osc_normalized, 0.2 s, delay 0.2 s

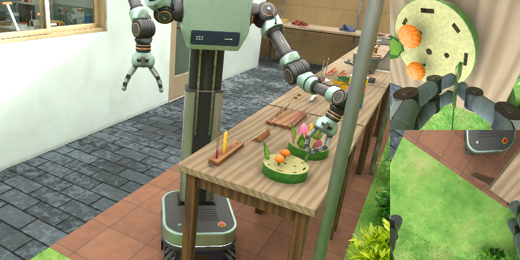R 402 -326 323, 0 0 -100, 0 100 0, 126, tips 0 -75 146, 12 74 147, -12 74 147. L 573 353 134, 1 -42 -91, 56 76 -34, 0, tips 0 9 146, 12 -6 147, -12 -7 146. Base. Camera 1948 -302 763, -92 12 -37, 10 99 6

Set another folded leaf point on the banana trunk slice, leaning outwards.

[-0.002, 0.000, 0.001, 0.000, 0.000, 0.000, -1.00, 0.000, 0.000, 0.000, 0.000, 0.000, 0.000, 0.000, 0.000, 0.000, 0.000, 0.000, 0.000, 0.000, 0.000, 0.000, 1.00, 0.000, 0.000, 0.000, 0.000, 0.000, 0.000, 0.000, 0.000, 0.000, 0.000, 0.000, 0.000]
